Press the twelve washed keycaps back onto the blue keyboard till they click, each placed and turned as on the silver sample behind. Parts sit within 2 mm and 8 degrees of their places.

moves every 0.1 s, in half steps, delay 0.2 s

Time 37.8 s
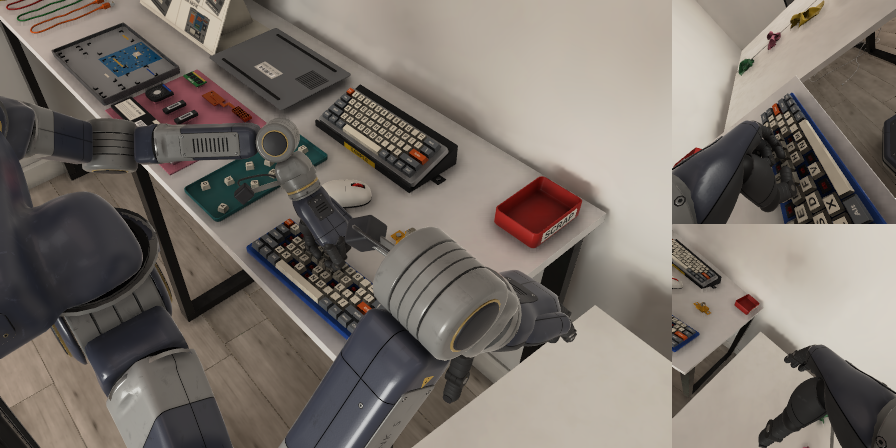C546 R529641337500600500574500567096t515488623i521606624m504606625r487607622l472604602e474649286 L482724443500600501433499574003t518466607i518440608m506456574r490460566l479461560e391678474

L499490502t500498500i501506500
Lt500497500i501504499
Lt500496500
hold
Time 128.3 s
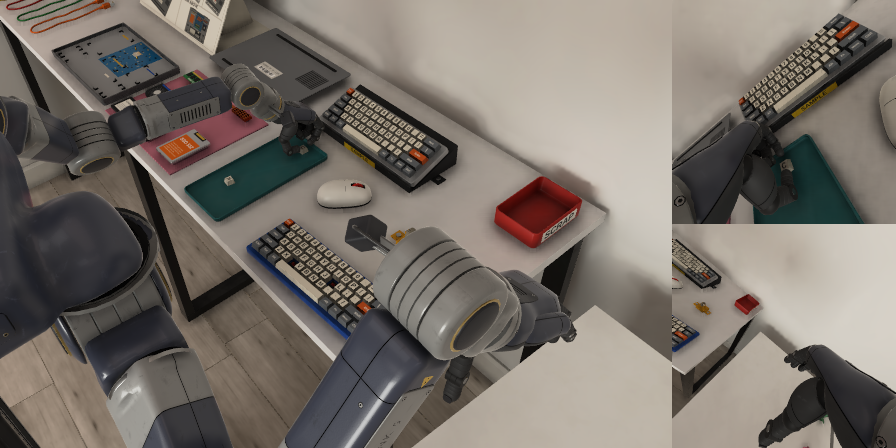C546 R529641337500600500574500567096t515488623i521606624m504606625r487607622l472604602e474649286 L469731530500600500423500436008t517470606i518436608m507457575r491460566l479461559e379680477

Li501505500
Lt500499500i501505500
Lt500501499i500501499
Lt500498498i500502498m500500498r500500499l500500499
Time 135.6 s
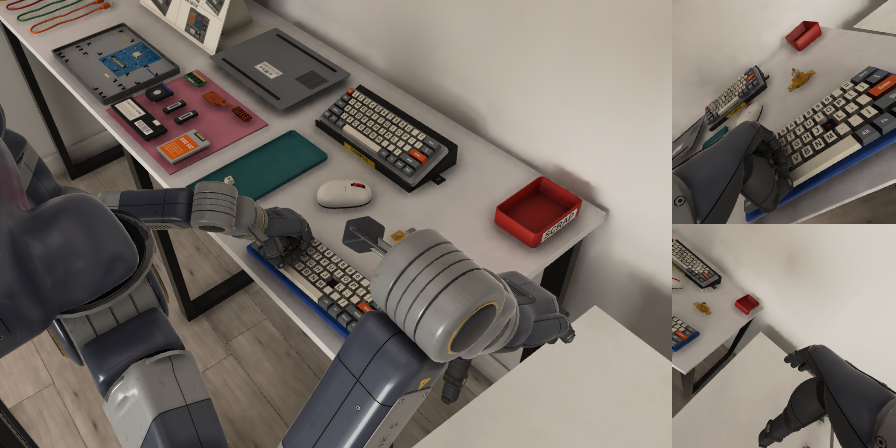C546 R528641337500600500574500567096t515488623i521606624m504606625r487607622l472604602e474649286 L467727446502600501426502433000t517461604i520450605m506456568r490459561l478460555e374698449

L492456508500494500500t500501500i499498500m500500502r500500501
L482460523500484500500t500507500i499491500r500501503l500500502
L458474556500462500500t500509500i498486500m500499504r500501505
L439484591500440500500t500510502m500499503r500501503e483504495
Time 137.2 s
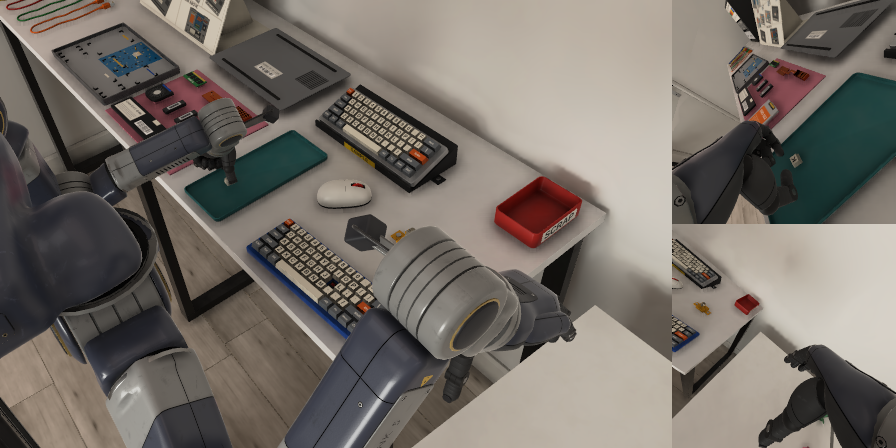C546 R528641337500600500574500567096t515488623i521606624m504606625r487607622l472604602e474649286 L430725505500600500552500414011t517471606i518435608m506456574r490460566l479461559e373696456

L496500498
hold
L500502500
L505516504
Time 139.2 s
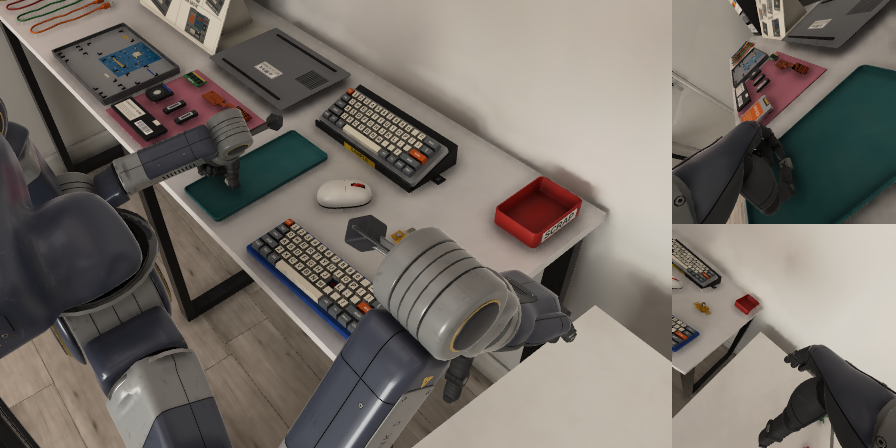C546 R529641337500600500574500567096t515488623i521606624m504606625r487607622l472604602e474649286 L431731507500600500553500415003t518467606i519441608m506456571r490460563l479461556e373696455

L497498501t500494497m500500497r500499497l500500498
L497486501
L498474499m500500497r500499497l500499498
L504470491500508500500
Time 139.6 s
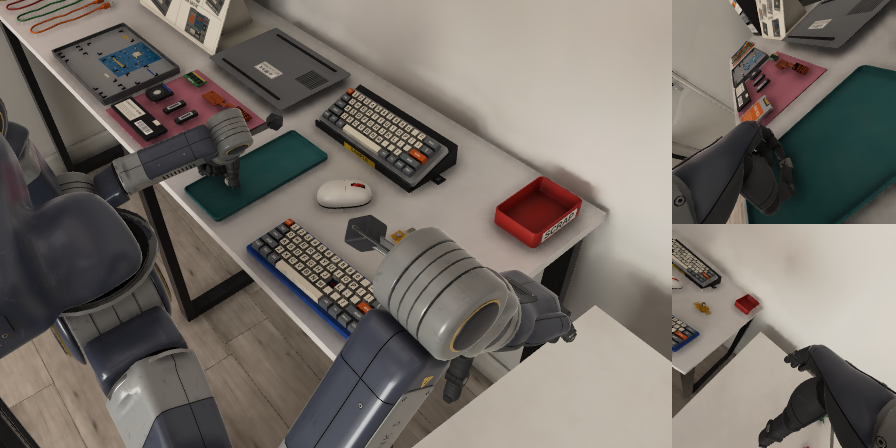C546 R529641337500600500574500567096t515488623i521606624m504606625r487607622l472604602e474649286 L431731507500600500553500415003t518467606i518441608m506456567r490460559l479461554e374696455

L512470481500522500500
L526468461500544500500m500499498r500499499l500499499
L538468442500566500500
L544472434500576500500e476510481
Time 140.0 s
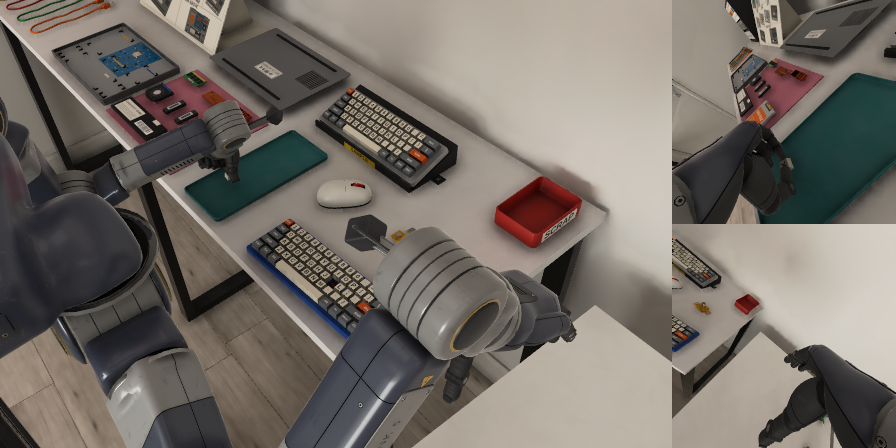C546 R529641337500600500574500567096t515488623i521606624m504606625r487607622l472604602e474649286 L433724504500600500543500410003t518467606i518441608m506456564r490459557l478460552e373696454

L546476433500576500500r500499499l500499499e477508483
L546482433498576499500e479508482
L546488433498576499500e482506481
L546494433500576500500e485506485
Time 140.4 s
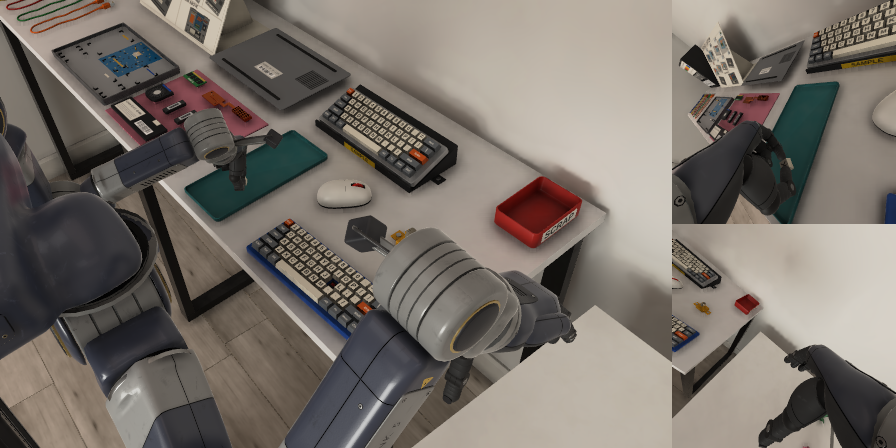C546 R528641337500600500574500567096t515488623i521606624m504606625r487607622l472604602e474649286 L443718489500600501488501401004t518467606i518441608m506455563r490458556l478458551e368698450

L546498433501576498500e486504492
L546500433499578497500
L546498435500578500500
L546498435500576500500
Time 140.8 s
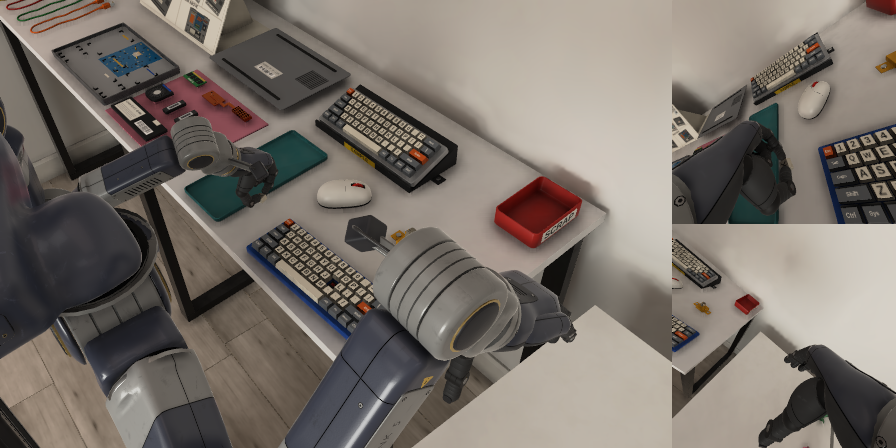C546 R529641337500600500574500567096t515488623i521606624m504606625r487607622l472604602e474649286 L454718475500600500436500423004t518467606i518441608m506455563r490458556l478458551e365699448

L546500433498576499500
L546500435498576499500e519476552
L546500433500576500500e530468561
L546500435500576500500e542464559
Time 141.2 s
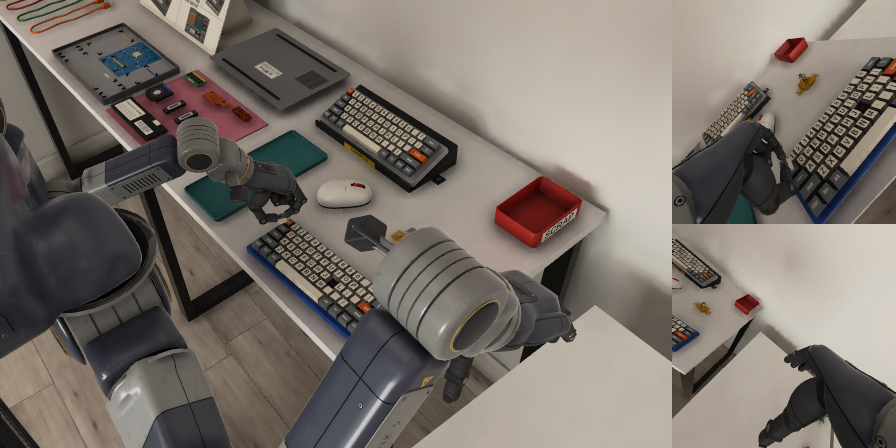C546 R529641337500600500574500567096t515488623i521606624m504606625r487607622l472604602e474649286 L465717460500600500404500471004t518467606i518441608m506455563r490458556l478458551e368696457

L546500433498578499500e554460556
L546502433498578499500
L546506435498574499500
L541512441498568499500
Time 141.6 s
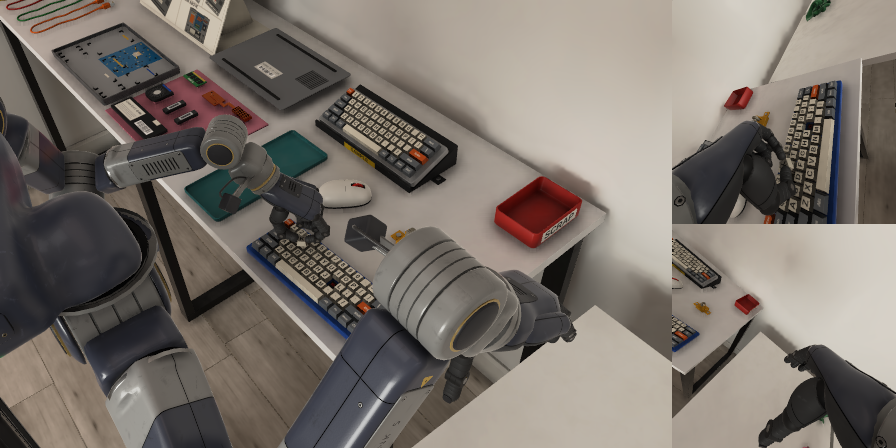C546 R528641337500600500574500567096t515488623i521606624m504606625r487607622l472604602e474649286 L475718445500600501404499529004t518467606i518441608m506455563r490458556l478458551e380687469

L535516450498558499500
L524518465499540497500
L513516480499524497500
L504508491
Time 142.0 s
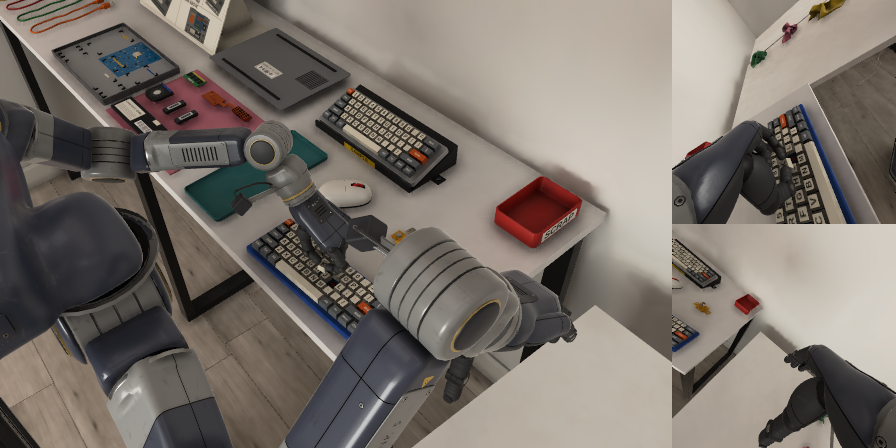C546 R529641337500600500574500567096t515488623i521606624m504606625r487607622l472604602e474649286 L484721433500600500428500569004t518467606i518441608m506455563r490458556l478458551e394680470

L499502497500502500500
L497500501
hold
hold
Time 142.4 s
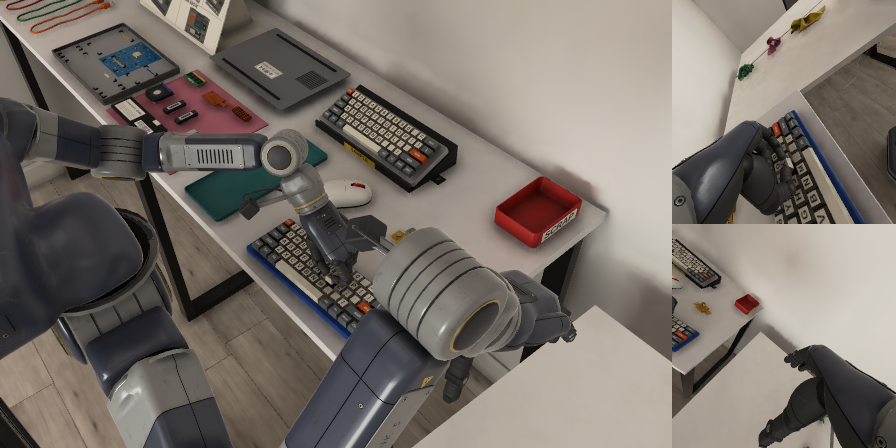C546 R528641337500600500574500567096t515488623i521606624m504606625r487607622l472604602e474649286 L485723431500600500433500574004t518467606i518441608m506455563r490458556l478458551e395680469

hold
L497508503t500496497i501505497r499499500
L497516503t500497498
L497516503i501504498l501500501
L497510501t500498499i501503499m500500501
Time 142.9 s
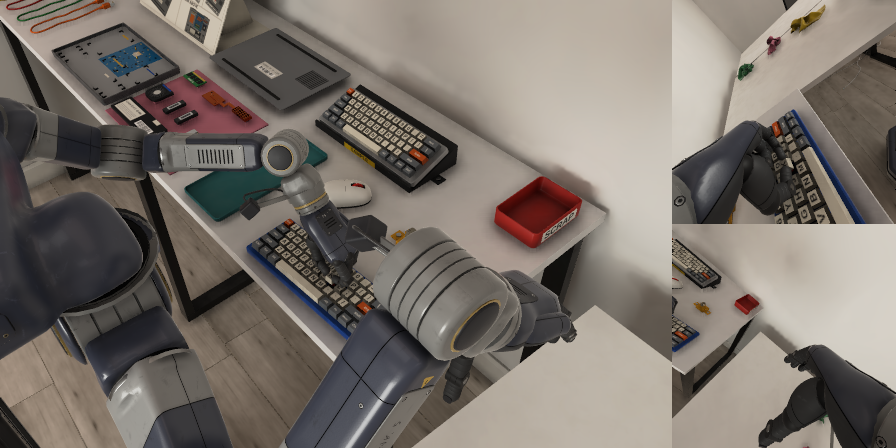C546 R529641337500600500574500567096t515488623i521606624m504606625r487607622l472604602e474649286 L485724432500600500433500574004t518467606i518441608m506455563r490457556l478458551e395680469

Lt500499500i500501500m500500501l500501500
Lt500501500i500499500m500500499l500500499
Lt500503501i499497500m500500499
Lt500505500i499494500m500501500r500501500l500500501
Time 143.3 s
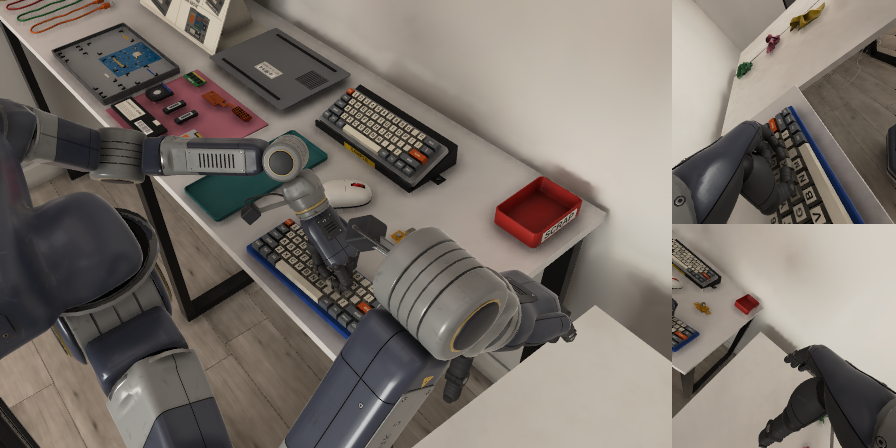C546 R529641337500600500574500567096t515488623i521606624m504606625r487607622l472604602e474649286 L485726432500600500433500574004t518467607i519441608m506455564r489457556l478458551e395681469

Lt500503500m500501505r500501502l501502503
Lm500501506r501503503l501503503
Lr501502503
Lr500501503l500500502
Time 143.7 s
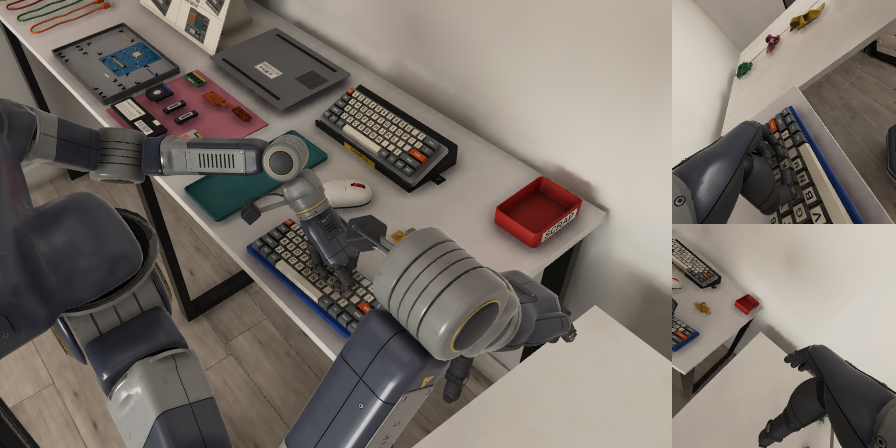C546 R529641337500600500574500567096t515488623i521606624m504606625r487607622l472604602e474649286 L485726432500600500433500574010t518471607i518436608m506456565r490458557l478459552e395681469

Lm500500501
L498498499t500496500i501505500m500500506r500500507l501500506
L497492501t500495500
L499484502i501506500
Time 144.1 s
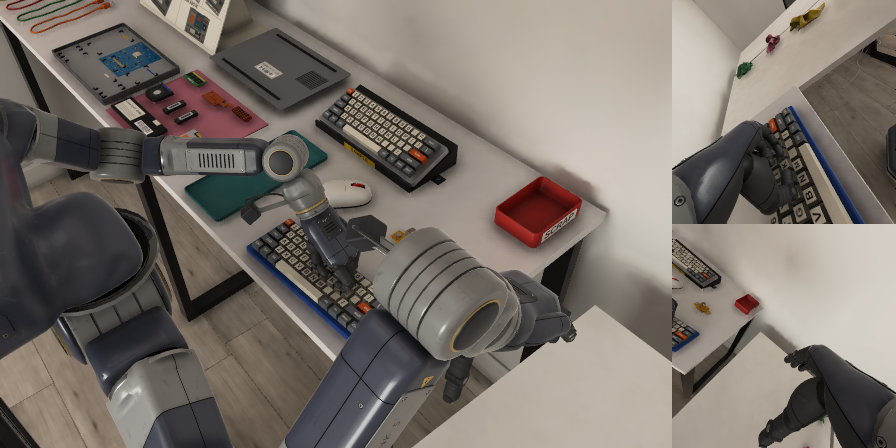C546 R529641337500600500574500567096t515488623i521606624m504606625r487607622l472604602e474649286 L485726432500600500433500574010t518471607i518436608m506456569r490459561l478460555e395681469

L502478505t500497500i501506500r500500501l500500501
L506476507i501506500
L505482504i500506500
L501490503t500498500i500505499
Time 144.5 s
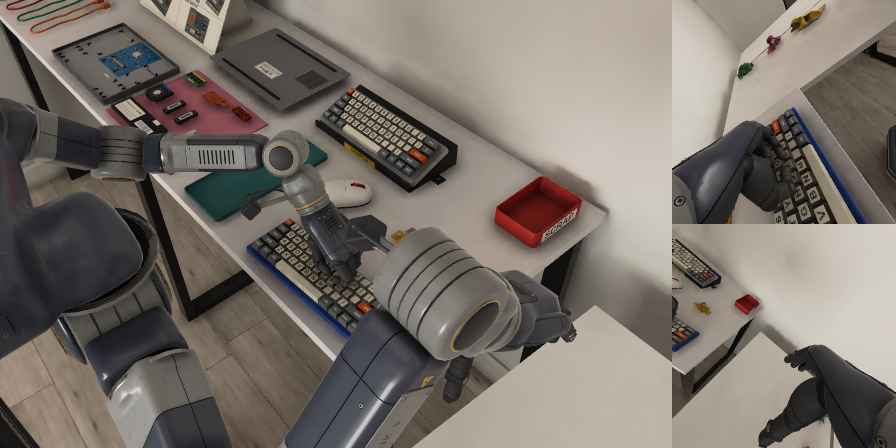C546 R528641337500600500574500567096t515488623i521606624m504606625r487607622l472604602e474649286 L486723433500600500433500574001t518466607i519443609m506456574r490460566l479461560e396679470

Lt500497500
Lt500496499
Lt500496500
Lt500496500
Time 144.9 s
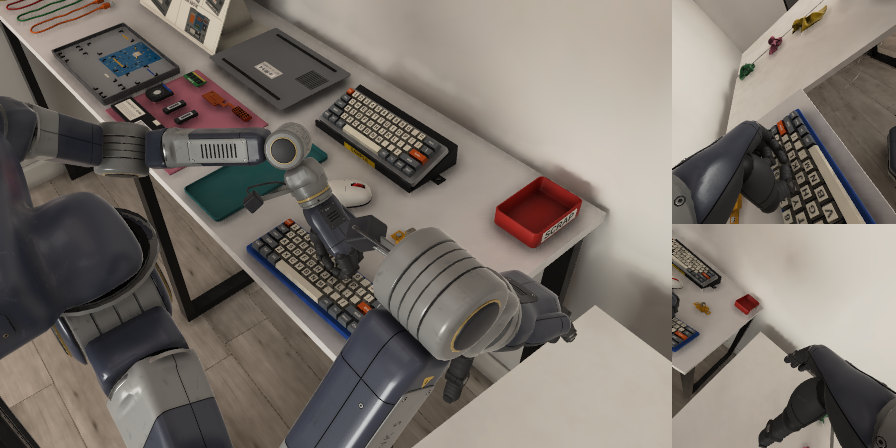C546 R529641337500600500574500567096t515488623i521606624m504606625r487607622l472604602e474649286 L487721433500600500433500574000t518463607i519448608m506456574r490460566l479461559e397679470

Lt500496500
L494510498t500499499i500502499
L492520494t500498498i501504498m500500498r500500498l500499498e496504500
L493522497m500500497r500500497l501500497
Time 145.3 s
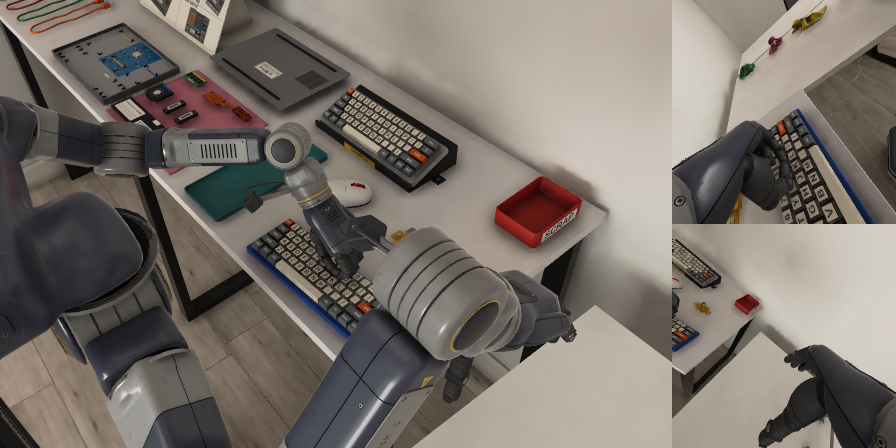C546 R529641337500600500574500567096t515488623i521606624m504606625r487607622l472604602e474649286 L487721433500600500433500574000t518460607i519448608m506456574r490460566l479461559e396679470

L497516501m500500497
L497512501m500500497r500500497l500500498
L498508499i500502499m500500497
L498504499500510500500r500499498l500499499
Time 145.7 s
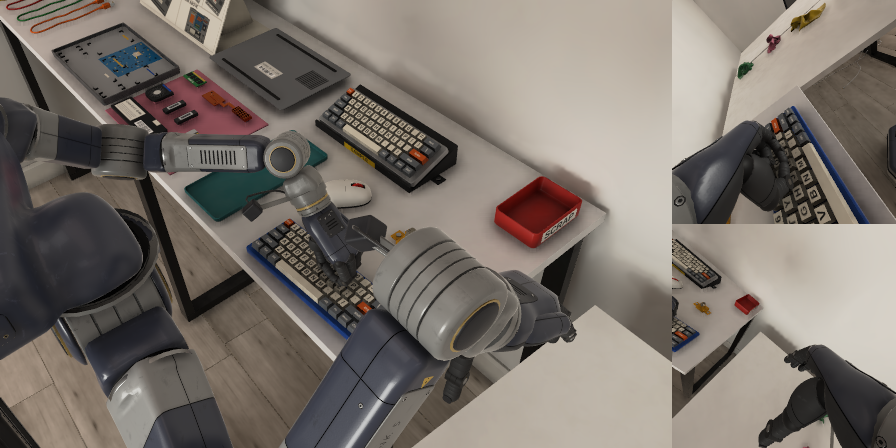C546 R528641337500600500574500567096t515488623i521606624m504606625r487607622l472604602e474649286 L486726432500600500433500574000t517460606i520449608m506456571r490460563l479461557e396680469

L498504499500520500500l500499499
L498508499m500500499
L496514500500506500500
L496520500
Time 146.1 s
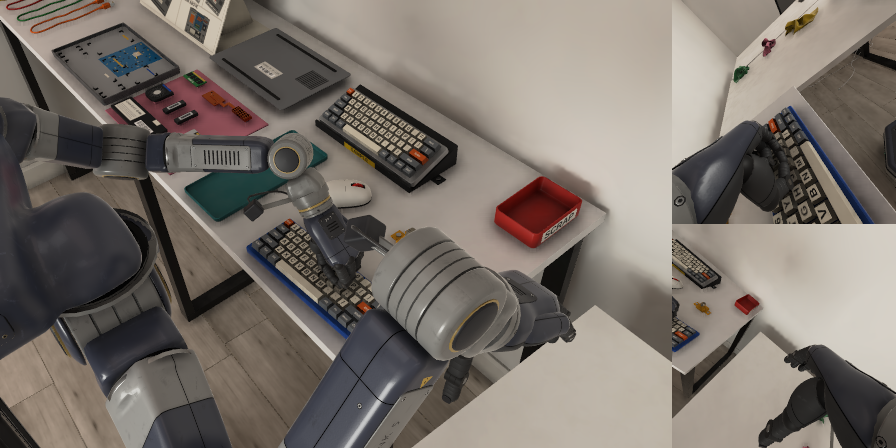C546 R528641337500600500574500567096t515488623i521606624m504606625r487607622l472604602e474649286 L486726432500600500439500580000t517461606i519450607m506456569r490459561l479460555e398679469

L496524500
L496524500
hold
hold
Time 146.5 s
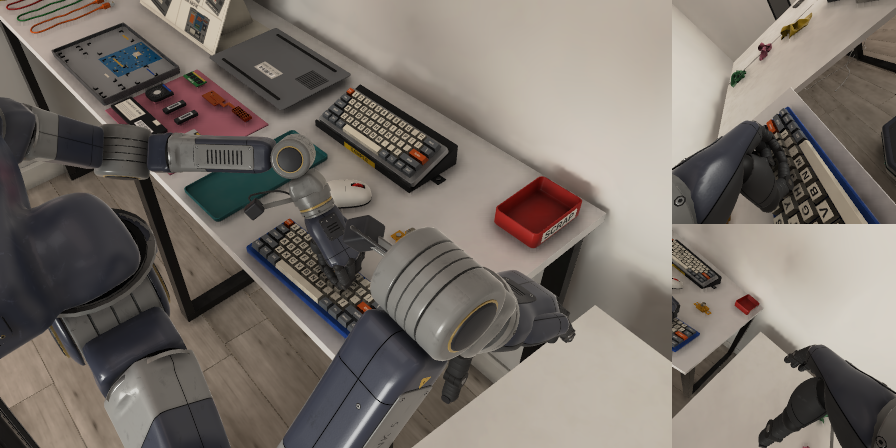C546 R528641337500600500574500567096t515488623i521606624m504606625r487607622l472604602e474649286 L487727432501600499440501580000t517461605i520450606m507456568r490459561l478460555e398679469

L495494502
L495468502
L493458501t500505507i499495505m500500501r499500501l501501501
L486458503t499518514i497478514m500501503r499500502l501501503
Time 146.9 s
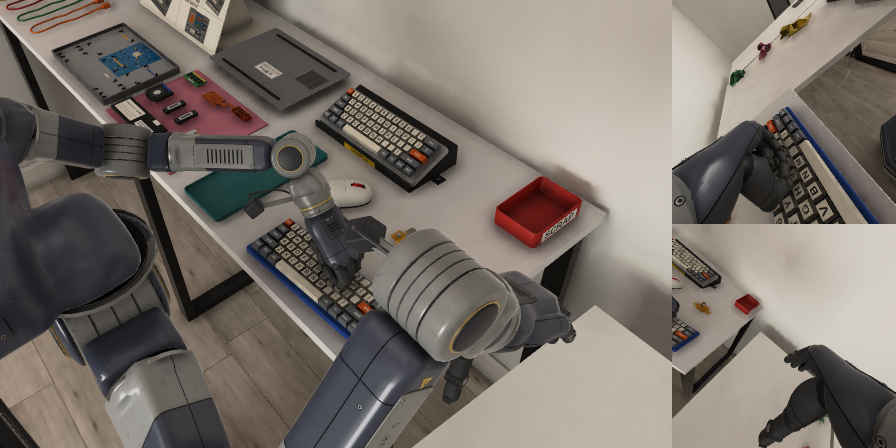C546 R529642337500600500574500567096t515488623i521606624m504606625r487607622l472604602e474649286 L486724432500600500441500580000t517461606i519449608m507456568r490459561l478460555e398678470

L478446506t498532516i495465515m500501504r500501505l500501504e491484520
L472428510t498527510i497470510m500501504r500501503
L469420511t499518504i499481503m500500503r500500502
L469420511t499509501r500500501
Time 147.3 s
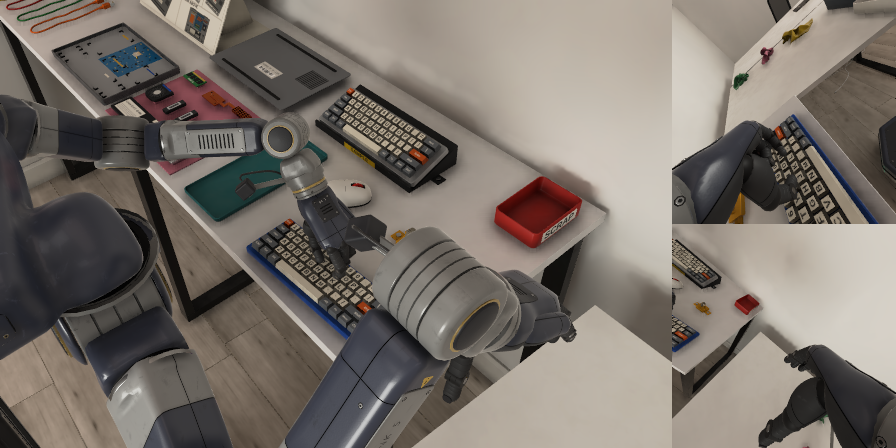C546 R528641337500600500574500567096t515488623i521606624m504606625r487607622l472604602e474649286 L483713434501600500440500580034t516487622i515418623m507457572r490460565l478461559e396676474

L472426510
L475438509
L482456507
L488472503
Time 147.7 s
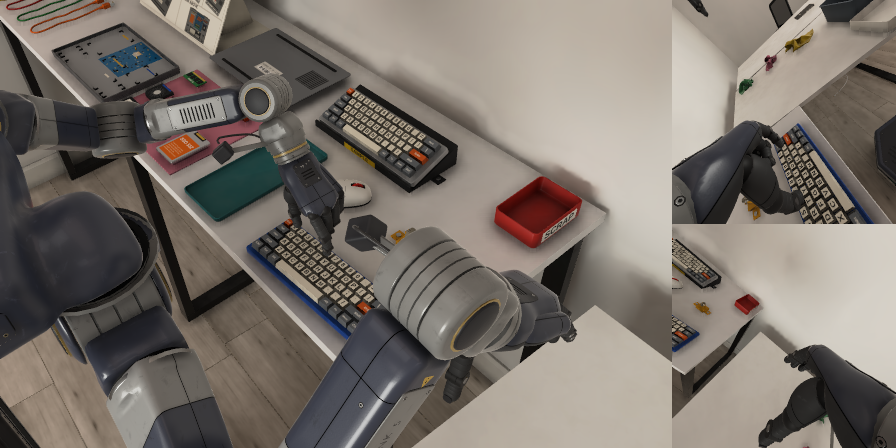C546 R529641337500600500574500567096t515488623i521606624m504606625r487607622l472604602e474649286 L477697436501600500440500580047t515496623i515411624m507457574r490460566l478461559e394672478

hold
hold
hold
hold
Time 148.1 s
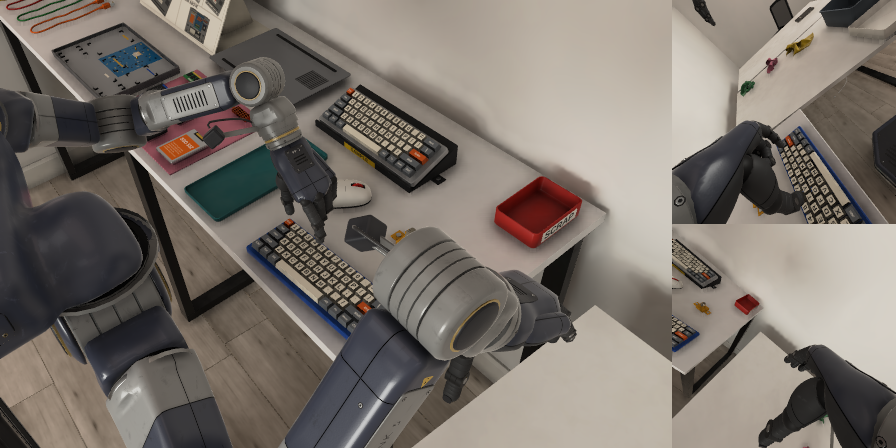C546 R529641337500600500574500567096t515488623i521606624m504606625r487607622l472604602e474649286 L476693436500600500440500580047t515496623i515411624m507457574r490460566l478461559e394671479

hold
hold
hold
hold
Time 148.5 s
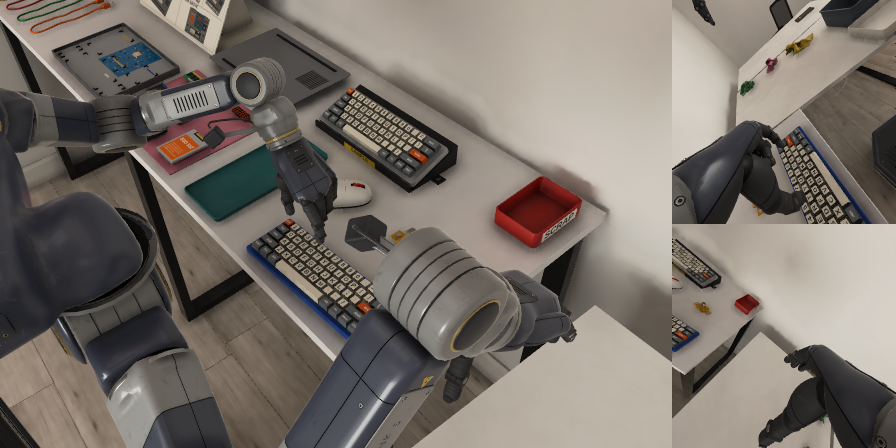C546 R528641337500600500574500567096t515488623i521606624m504606625r487607622l472604602e474649286 L476694436500600500440500580047t515496623i515411624m507457574r490460566l478461559e394671479

hold
hold
hold
hold
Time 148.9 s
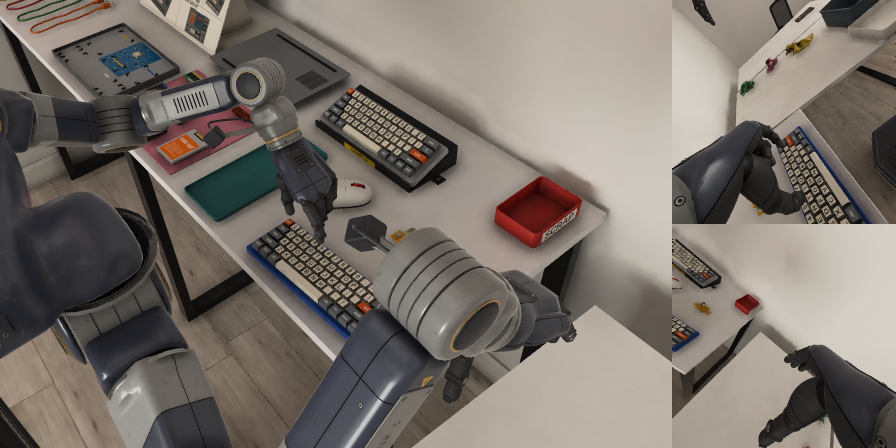C546 R529641337500600500574500567096t515488623i521606624m504606625r487607622l472604602e474649286 L476694436500600500440500580047t515496623i515411624m507457574r490460566l478461559e394671479

done
